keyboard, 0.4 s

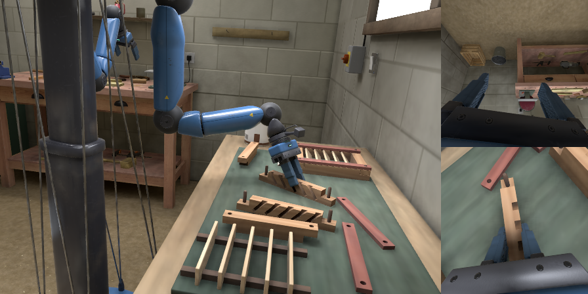R 258 406 1004, 40 83 -39, -69 -1 -73, 28. L -445 101 1755, 11 78 61, -94 -12 32, 94. Base. Camera 1388, 2 30 96, 100 -6 0

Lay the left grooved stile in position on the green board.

R> f1 s1 z15
